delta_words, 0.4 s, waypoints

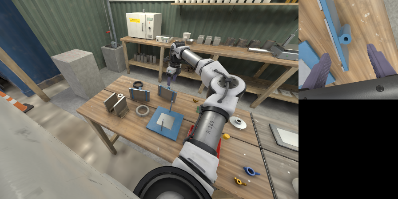R 160 406 605, 0 100 0, 65 0 76, 62. Base. Camera 562, 0 69 72, 100 0 0

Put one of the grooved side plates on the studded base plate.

R left 17 down 58 near 2 ccw 2
